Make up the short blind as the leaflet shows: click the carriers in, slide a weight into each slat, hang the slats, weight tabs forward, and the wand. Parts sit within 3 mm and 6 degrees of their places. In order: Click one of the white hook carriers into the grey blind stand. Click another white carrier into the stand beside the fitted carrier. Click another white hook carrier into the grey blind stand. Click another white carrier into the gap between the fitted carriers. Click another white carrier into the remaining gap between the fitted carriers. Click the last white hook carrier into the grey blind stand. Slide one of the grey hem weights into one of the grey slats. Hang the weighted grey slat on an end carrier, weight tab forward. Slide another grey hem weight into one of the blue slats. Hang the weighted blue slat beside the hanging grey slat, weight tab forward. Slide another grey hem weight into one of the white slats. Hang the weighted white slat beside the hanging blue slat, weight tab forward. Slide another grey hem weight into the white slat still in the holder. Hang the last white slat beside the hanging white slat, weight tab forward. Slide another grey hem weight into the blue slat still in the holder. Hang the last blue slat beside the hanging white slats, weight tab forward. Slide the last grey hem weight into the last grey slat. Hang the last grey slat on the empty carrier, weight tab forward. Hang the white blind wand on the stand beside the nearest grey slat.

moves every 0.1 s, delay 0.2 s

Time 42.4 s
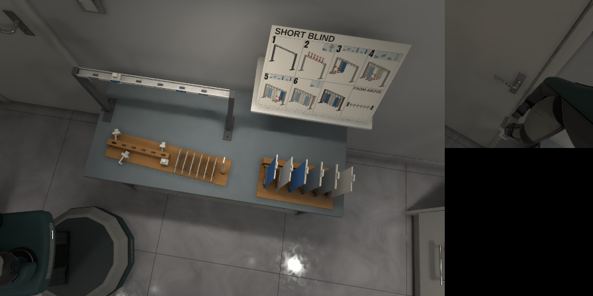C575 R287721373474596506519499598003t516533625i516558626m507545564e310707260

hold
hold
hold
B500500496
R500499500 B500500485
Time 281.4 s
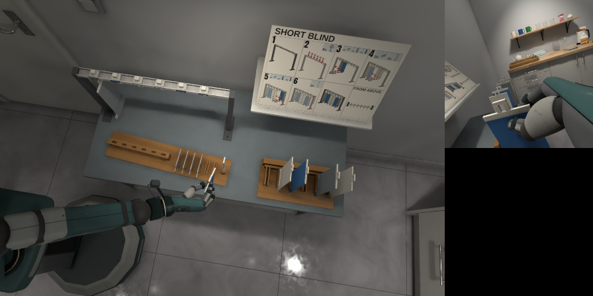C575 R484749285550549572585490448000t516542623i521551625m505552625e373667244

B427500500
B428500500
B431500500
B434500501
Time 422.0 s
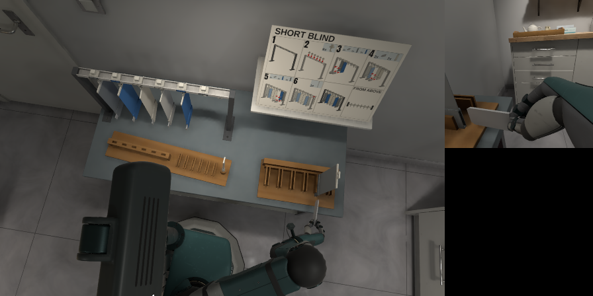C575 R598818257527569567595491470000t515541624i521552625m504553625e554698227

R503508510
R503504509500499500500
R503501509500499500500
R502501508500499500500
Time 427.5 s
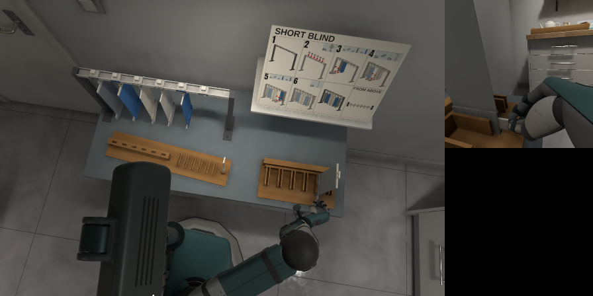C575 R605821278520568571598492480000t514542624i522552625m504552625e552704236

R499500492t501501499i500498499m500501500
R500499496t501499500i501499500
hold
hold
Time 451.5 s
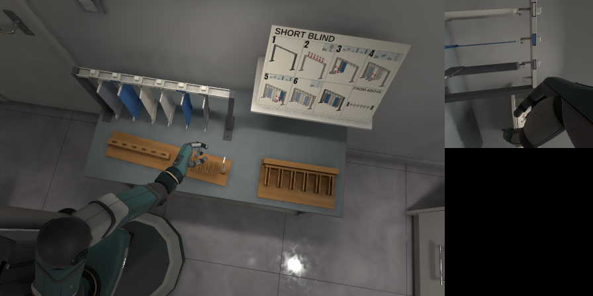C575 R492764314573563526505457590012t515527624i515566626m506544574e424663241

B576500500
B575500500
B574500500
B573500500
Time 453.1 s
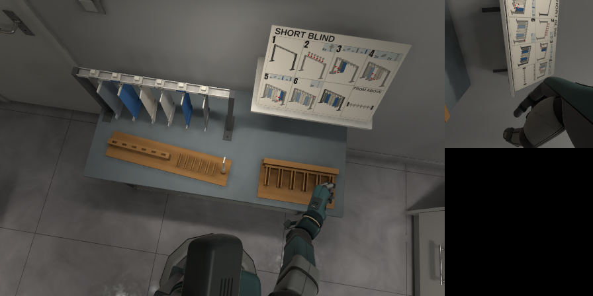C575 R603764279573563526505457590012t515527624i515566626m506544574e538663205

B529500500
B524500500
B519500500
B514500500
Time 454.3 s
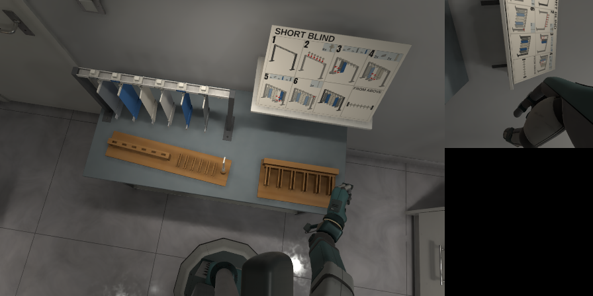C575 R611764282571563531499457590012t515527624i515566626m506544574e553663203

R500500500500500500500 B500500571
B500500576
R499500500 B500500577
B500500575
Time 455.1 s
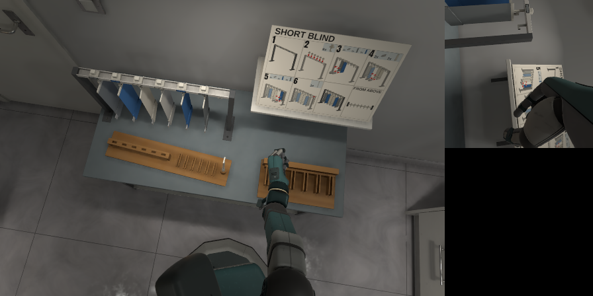C575 R552764314551563558460457581012t515527624i515566626m506544574e533663218

B500500535
R501500500 B500500523
hold
R501500499
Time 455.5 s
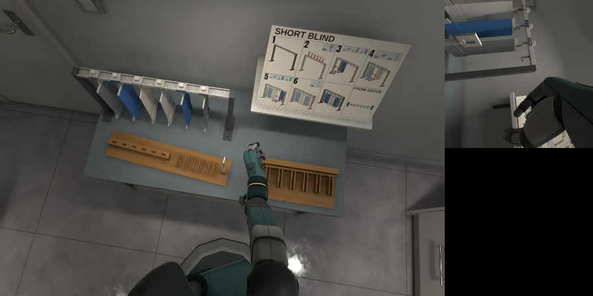C575 R535764318544563564451457576012t515527624i515566626m506544574e527663221

hold
hold
hold
R490500495499497497500
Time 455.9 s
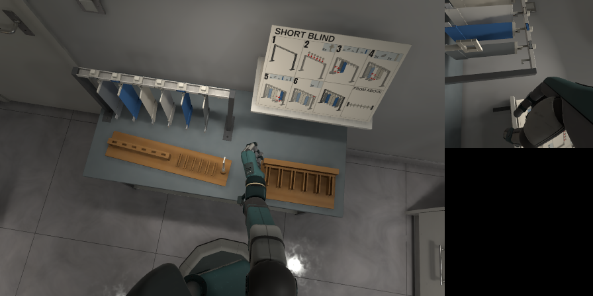C575 R535764318544563564451457576012t515527624i515566626m506544574e527663221

R478500489497494494500
R464500481496490490500
R455502475496486486500
R450509471497483482500
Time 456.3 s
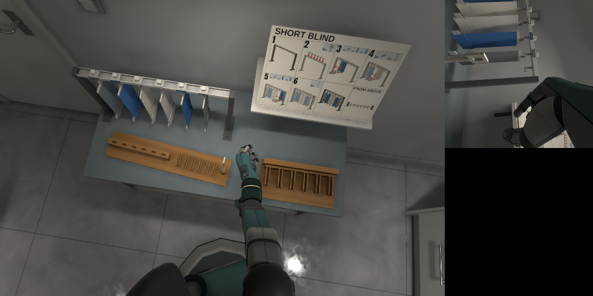C575 R529764315544562565444463574012t515527624i515566626m506544574e525662219

R450516470499482480500
R456528473502482480500
R465538479504484480500
R476541488506488483500
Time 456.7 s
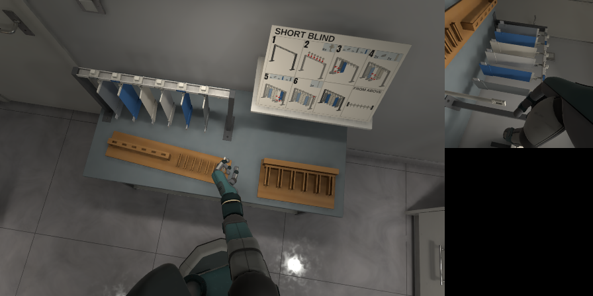C575 R508770302542549576418485555012t515527624i515566626m506544574e516662218

R485536495507492488500
R492528498506495492500
R495520499504497495500
R497510500502498497500
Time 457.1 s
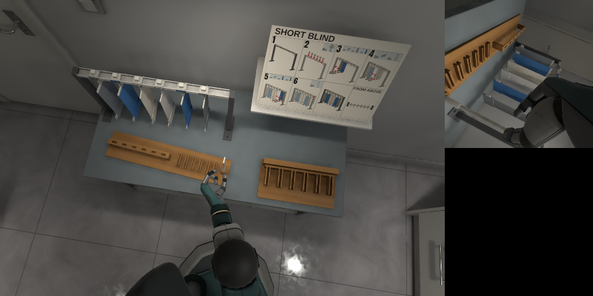C575 R500785299539534585410498543012t515527624i515566626m506544574e509676233

R499503500
hold
hold
R505503509500502500500
R509506518500503500500
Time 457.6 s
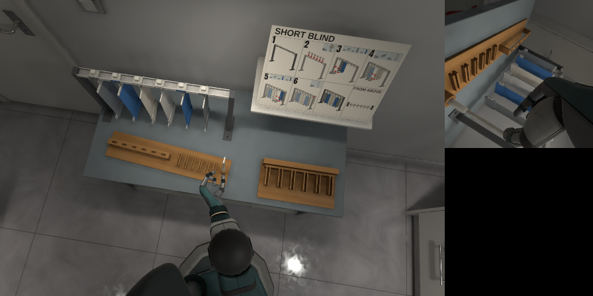C575 R500787299539531587409500541012t515527624i515566626m506544574e508679236

R510507520499503500500
R508506517499502500500
R507505514500502500500
R506504512
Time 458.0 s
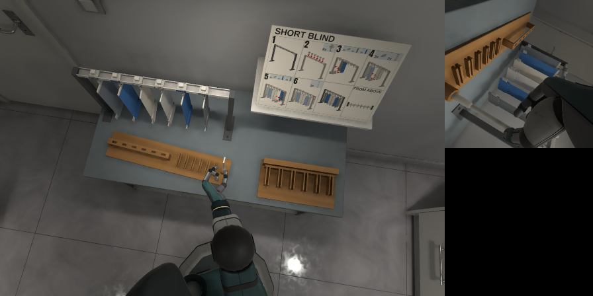C575 R503789305542531585410500544012t515527624i515566626m506544574e509681238

R503502507500501500500
R501501502
hold
hold
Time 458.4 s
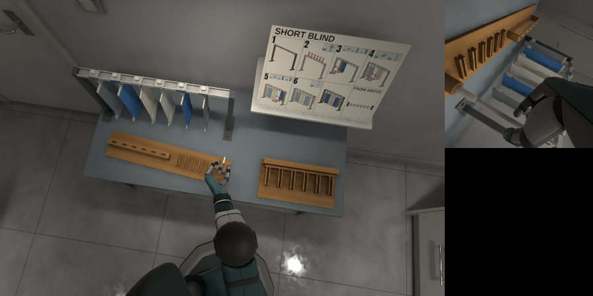C575 R505791310544531584411500546012t515527624i515566626m506544574e511683240

Rt500505500i500494500
hold
Rt500505500i501494500
Rt500504500i501494500
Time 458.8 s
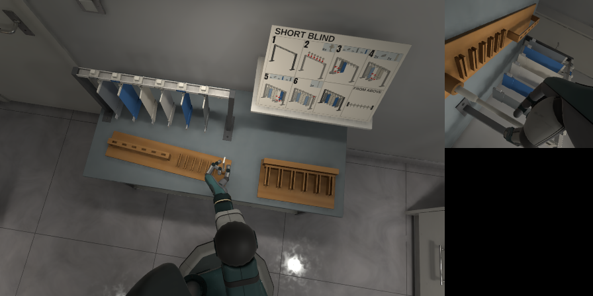C575 R505791310544532584411500546007t515531624i515562626m506543574e511683240

Rt500504500i501494500
Rt500504500i501494500
Rt500504500i501494499
Rt500501500i500497499
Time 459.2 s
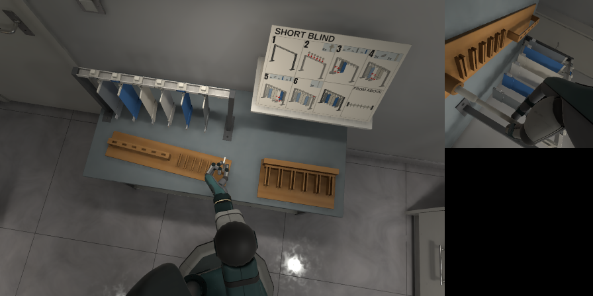C575 R505791310544532584411500546000t515535624i516556626m506543574e511683240

Rt501505498i501494497m500500498
Rt501507497i501493497m500500497
Rt501508498i501493498m500500497
Rt500507498m500500497
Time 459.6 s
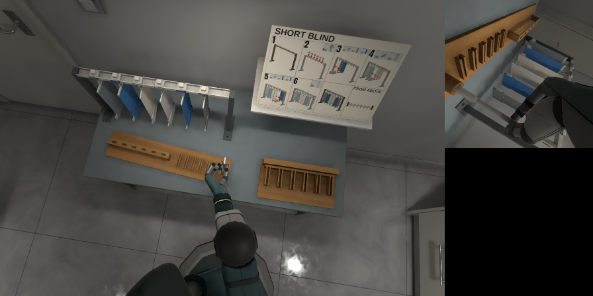C575 R505791310544532584411500546000t515535624i517554625m506544573e511683240

Rm500500497
Rm500500497
hold
R500498500m500500497
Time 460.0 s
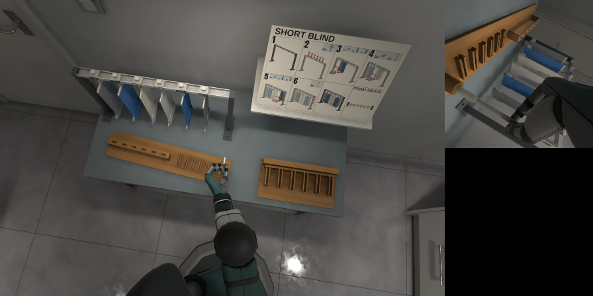C575 R505791310544532584411500546000t515536624i516554626m506544569e511683240

R500490500
R500482499
R500477499m500501498
R500477500
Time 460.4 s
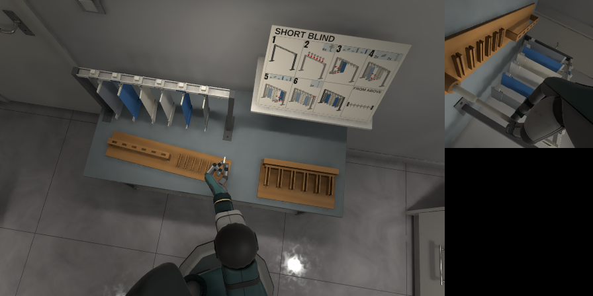C575 R505787310544531584411500546000t515536624i516554626m507544566e511680238

R501478501
R501482500
R500489499
hold
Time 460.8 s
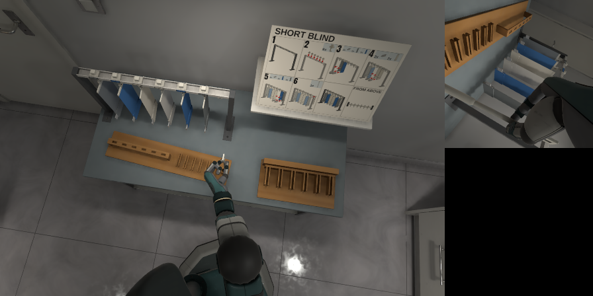C575 R505778310544532584411500546000t515536624i516554626m506545565e512672231

hold
hold
B505500502
B517500505
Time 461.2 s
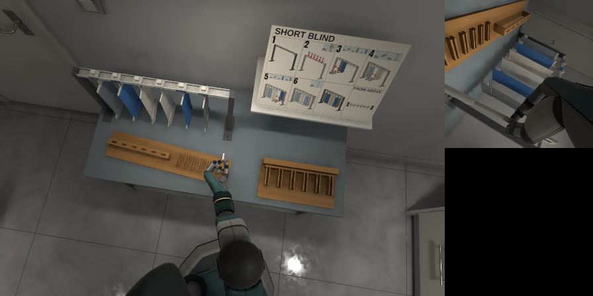C575 R505777310544532584411500546000t515536624i516554626m506545565e513672230

B531500508
B538500510
B533500510
R499500500 B519500507
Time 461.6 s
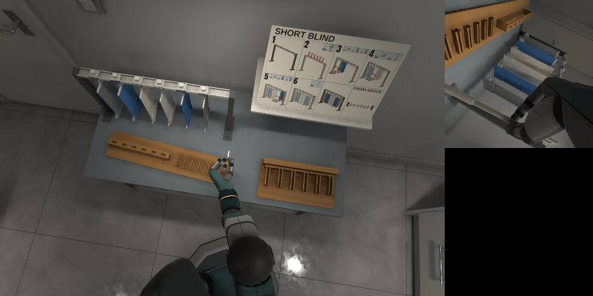C575 R513778313542532585410500545000t515536624i516554626m506545565e522672234

hold
R498499499
hold
hold
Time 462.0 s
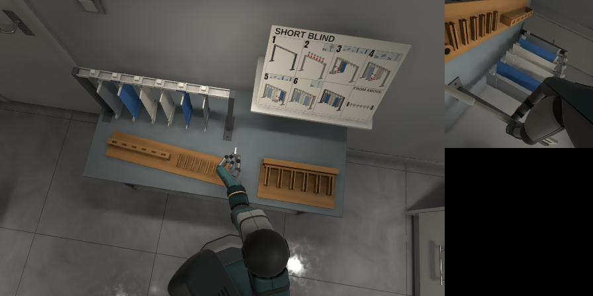C575 R515777315541531586410500543000t515536624i516554626m506545565e525672236

hold
hold
R496497511501500502500
R493493525501501504500
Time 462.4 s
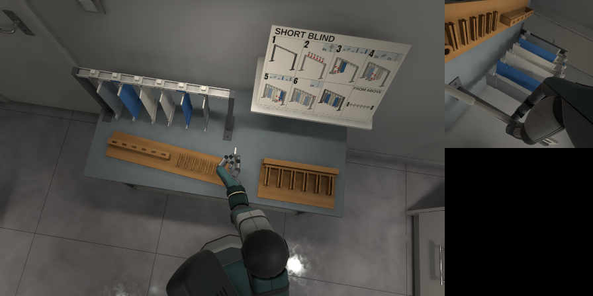C575 R515777315541532585410500543000t515536624i516554626m506545565e525672236

R488490540502501506500
R484487551502501508500
R481486556502501509500
R481485557503501509500t502507498
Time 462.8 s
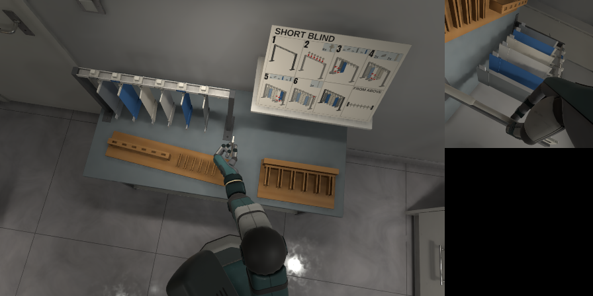C575 R512774328540532586411493544000t515536624i516554626m506545565e525673237

R482487550503500508500
R485489541502500507500
R489492529502500505500
R492494520501500503500
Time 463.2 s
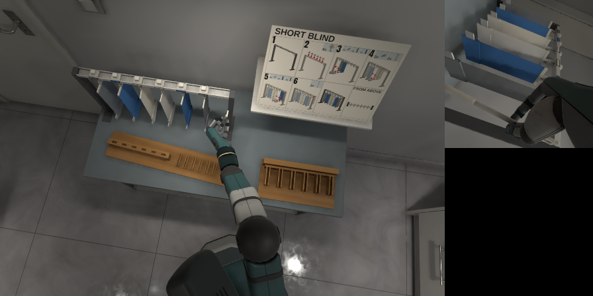C575 R504769350537534586413481545000t515536624i516554626m506545565e523680243

R495497510501500502500
hold
hold
hold
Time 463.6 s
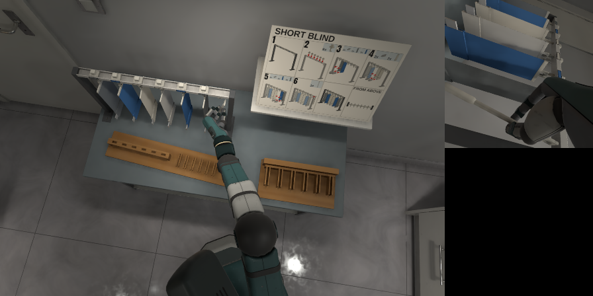C575 R501767358536535587414476545000t515536624i516554626m506545565e522684245

hold
hold
R500500505500500499500
R500499511
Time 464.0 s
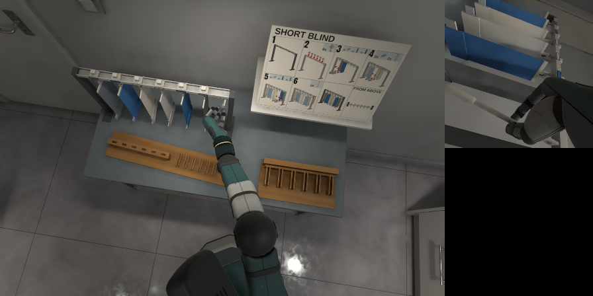C575 R501767358536534587414476545000t515536624i516554626m506545565e522684245

R501500514499500499500
R501500512499500498500
R500500506499500497500
R498500501499499496500
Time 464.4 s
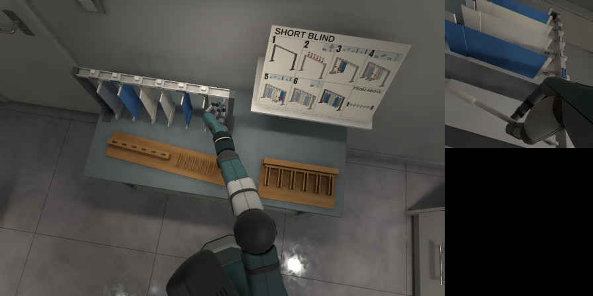C575 R502767363537534586414479545000t515536624i516554626m506545565e522686247

R498499500499499496500
R499499500499499496500
R499500499499499496500
R499500499499499496500
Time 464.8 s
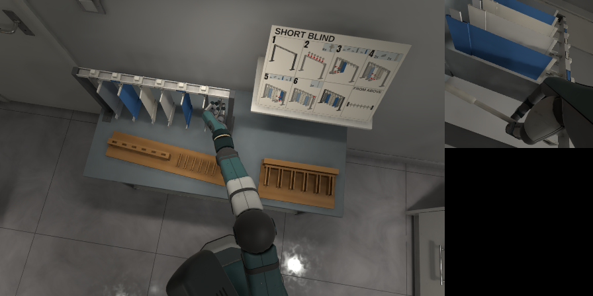C575 R501767363538534586412484545000t515536624i516554626m506545565e522686247

R500500499498499495500
R500500499498499495500
R500500499499499496500
R500500500499499496500
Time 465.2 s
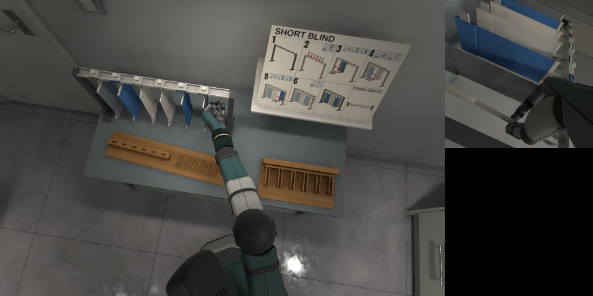C575 R501767363539533586410492543000t515536624i516554626m506545565e522685246

R500500500
hold
hold
hold
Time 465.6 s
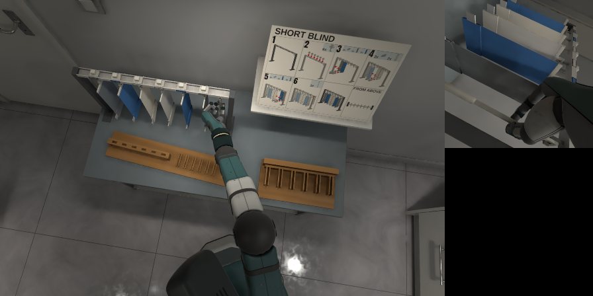C575 R501767363539532586410495543000t515536624i516554626m506545565e522685246

R500502500
R500503500499500499500
R500504499
R500504499
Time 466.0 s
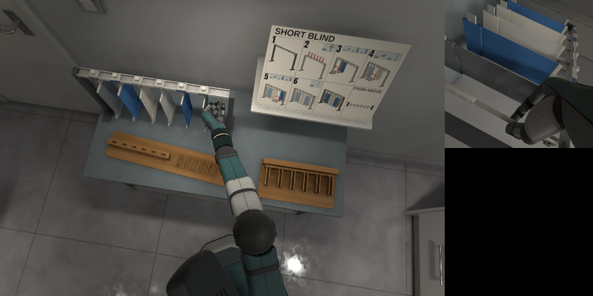C575 R501768363539532586410495543000t515536624i516554626m506545565e522685246

hold
hold
hold
Rt500503499i500497499
Rt499500500i500499500
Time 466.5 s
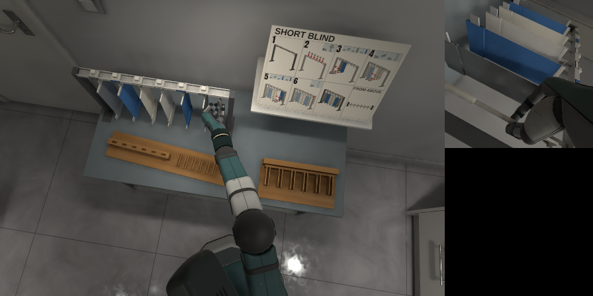C575 R501769363539532586410496543000t515536624i516554626m506545565e522686247

Rt500498500i500502500
Rt501496500i500504500
Rt501496500i500504500
Ri499505500m500500501
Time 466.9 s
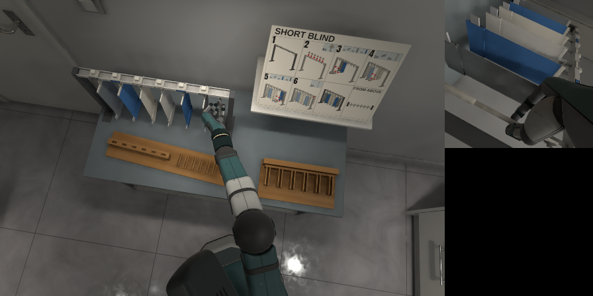C575 R501769363539532586410496543001t515534624i516555626m507545565e522686247

Rt500501500i499504500m500499505
Rm500500504
R500498494t500501500m500501504
R498494485499499500500m500501503
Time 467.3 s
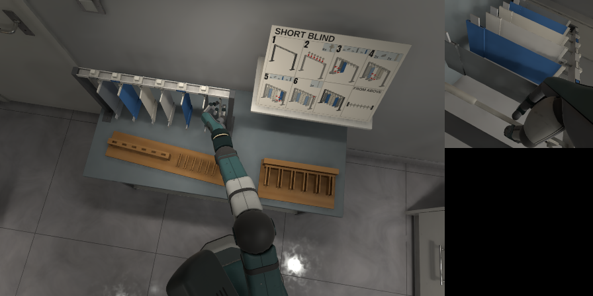C575 R501769363539532586410496543005t516532624i515561626m507544568e522686247

R496489477
R496484473500498500500m500500502
R496478470
R495472466500498500500m500500502
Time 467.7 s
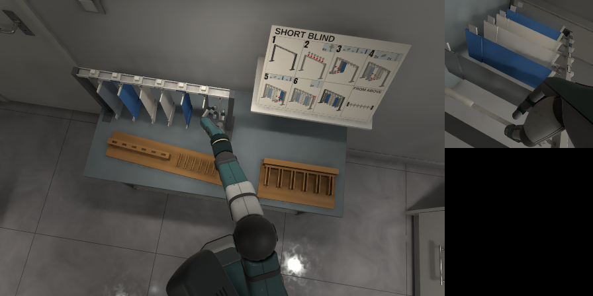C575 R500766356538533586409497541006t516532624i515561626m507545571e522681243

R494469463500498500500t500489500i500511499
R495468462500497500500t500480500i500520499m500499501
R495469464t500491500i500509500
R495471467500498500500t500486500i500514500m500499501
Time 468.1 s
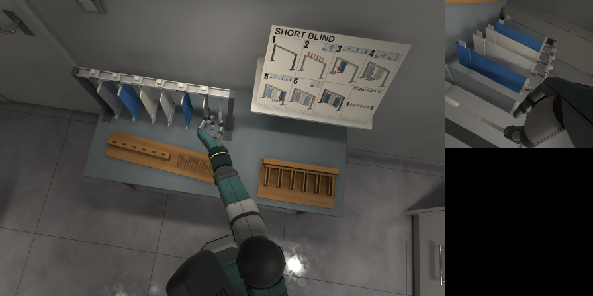C575 R497754341535533588408496538014t516527624i515567625m507545573e523669232

R496477473500498500500t500481500i500518500
R498483481i500518500
R499490489500499500500
R499495495
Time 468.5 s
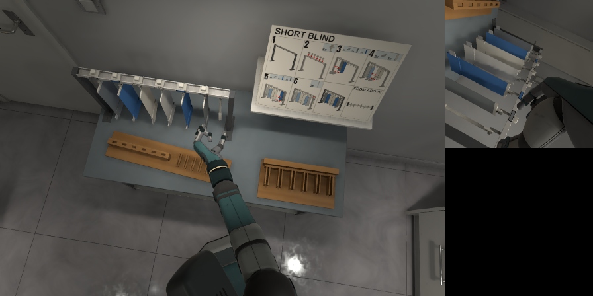C575 R496743328532533589406496535045t515506625i515588626m507544574e525658217

hold
hold
hold
hold
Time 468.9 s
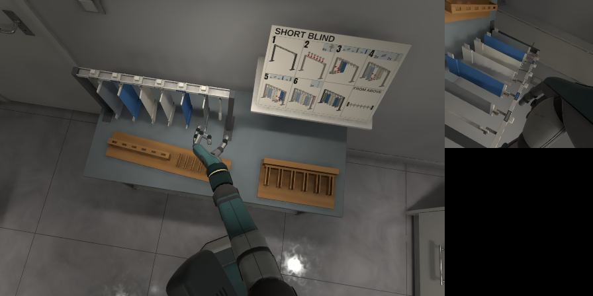C575 R495741326531533589406496534055t515499624i515594626m507544574e526656213

hold
hold
hold
hold
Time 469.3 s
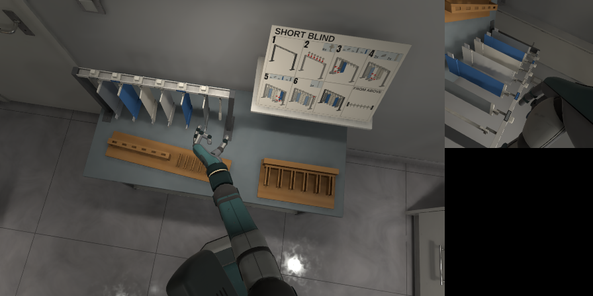C575 R495741326531533589406496534055t515499624i515594626m507544574e526657213

hold
hold
R500500500
hold
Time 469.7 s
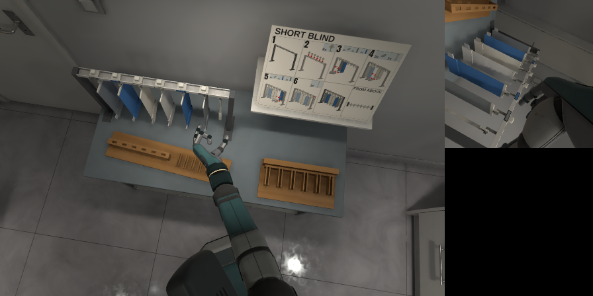C575 R495741326531533589406496534055t515499624i515594626m507544574e526657213

hold
hold
hold
hold
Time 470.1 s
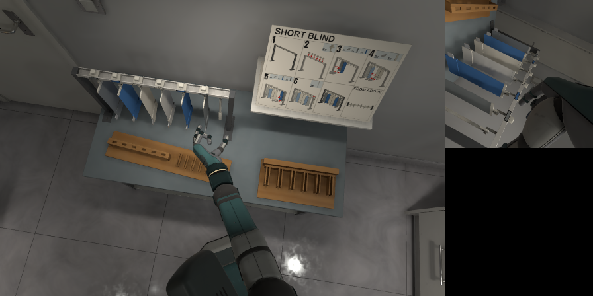C575 R495741326531533589406496534055t515499624i515594626m507544574e526657213

done
